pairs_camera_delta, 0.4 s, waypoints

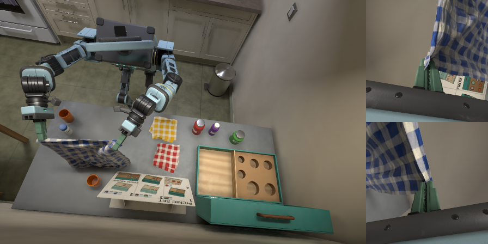R -560 62 707, 11 99 3, 8 2 -100, 3. L -274 102 730, -57 82 -3, -8 -2 100, 2. Base. Camera 1111, 13 -43 -90

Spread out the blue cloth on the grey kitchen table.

R: position x=-3 y=-5 z=+41 rotation rx=+1.8 ry=-0.1 rz=+2.3 grip=+3 | L: position x=-4 y=-7 z=+42 rotation rx=+2.2 ry=+0.6 rz=-1.0 grip=-2 | base forward=+0 left=+0 turn_left=+0.0
